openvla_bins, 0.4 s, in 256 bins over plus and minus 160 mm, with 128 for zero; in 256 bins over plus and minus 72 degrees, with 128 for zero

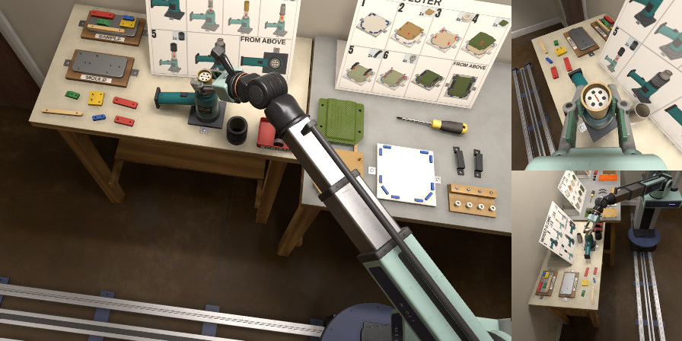R -138 -235 1070, -72 -25 65, 58 -73 36, 35. Base. Camera 1860, 7 -39 -92

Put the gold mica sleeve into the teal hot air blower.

128 128 128 128 128 128 169 128 128 128
